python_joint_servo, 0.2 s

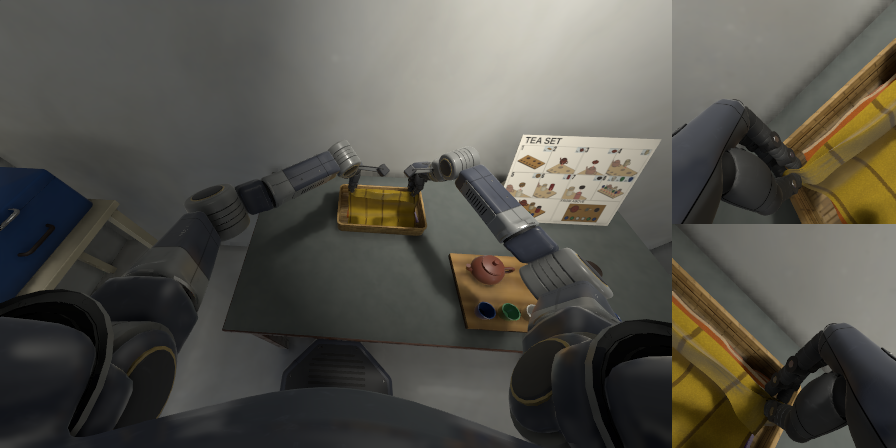R joints 41 59 -72 67 48 -56 13, 644 -232 126, 0 0 -100, 98 18 0, 1, tips 16 29 124, 24 45 124, 7 45 125, -10 43 56, -22 42 51. L joints 3 67 -77 53 39 -58 45, 648 -29 125, 0 0 -100, -98 20 0, 0, tips 15 -33 124, 22 -47 125, 5 -45 124, -10 -43 56, -22 -42 51. Torso joints 606. Base. Head 3 56. Camera 104 3 696, 56 3 -83, 5 -100 0
right.servo_j([0.709, 1.036, -1.263, 1.177, 0.831, -0.985, 0.227])
right.gripper.move(0.001)
right.move_thumb(0.016, 0.029, 0.124)
right.move_index(0.024, 0.045, 0.124)
right.move_middle(0.007, 0.045, 0.125)
right.move_ring(-0.010, 0.043, 0.056)
right.move_little(-0.022, 0.042, 0.051)
left.servo_j([0.055, 1.170, -1.352, 0.931, 0.675, -1.005, 0.793])
left.gripper.move(0.000)
left.move_thumb(0.015, -0.033, 0.124)
left.move_index(0.022, -0.047, 0.125)
left.move_middle(0.005, -0.045, 0.124)
left.move_ring(-0.010, -0.043, 0.056)
left.move_little(-0.022, -0.042, 0.051)
torso.move(0.606)
base.move(0.000, 0.000, 0.000)
head.move(0.050, 0.976)

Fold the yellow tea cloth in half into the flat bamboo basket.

right.servo_j([0.671, 1.037, -1.253, 1.104, 0.839, -0.947, 0.200])
right.gripper.move(0.000)
right.move_thumb(0.017, 0.050, 0.118)
right.move_index(0.020, 0.037, 0.120)
right.move_middle(0.005, 0.037, 0.120)
right.move_ring(-0.011, 0.042, 0.056)
left.servo_j([0.025, 1.168, -1.341, 0.853, 0.685, -0.959, 0.761])
left.move_thumb(0.017, -0.053, 0.117)
left.move_index(0.020, -0.038, 0.121)
left.move_middle(0.005, -0.037, 0.119)
